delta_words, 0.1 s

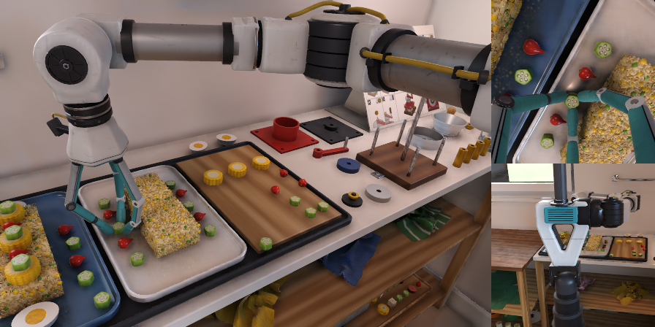R -178 431 491, 9 99 6, 82 -11 56, 17, tips 0 -16 199, 12 7 199, -13 6 199. Camera 458, 4 51 86, 100 -9 0

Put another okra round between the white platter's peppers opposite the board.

R down 2 away 1 tipaway 0 close 14t500503499i498498499m503499499
